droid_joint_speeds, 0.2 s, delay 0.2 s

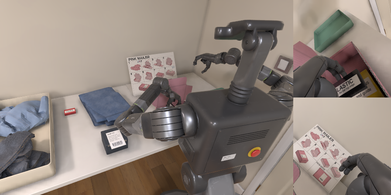R joints 73 59 -58 109 61 -51 27, 560 -212 314, 38 18 -91, 82 38 42, 60, tips 15 9 124, 24 84 125, 7 84 125, -10 40 66, -21 39 60. L joints 49 19 -50 95 65 -77 -25, 446 -14 98, 1 0 -100, -18 98 0, 41, tips 15 -17 125, 25 -72 126, 6 -73 125, -10 -43 56, -22 -42 51. Torso joints 318. Base. Camera -369 410 791, 79 -24 -57, -25 -97 5

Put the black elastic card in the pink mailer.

[0.00, 0.00, 0.00, 0.00, 0.00, 0.00, 0.00, 0.38, 0.000, 0.000, 0.000, 0.000, 0.000, 0.000, 0.000, 0.000, 0.000, 0.000, 0.000, 0.000, 0.000, 0.000, 0.000, -0.12, -0.02, -0.05, -0.14, -0.08, 0.16, -0.09, 0.73, 0.000, 0.000, 0.000, 0.000, 0.000, 0.000, 0.000, 0.000, 0.000, 0.000, 0.000, 0.000, 0.000, 0.000, 0.000, 0.000, 0.000, 0.000, 0.00]
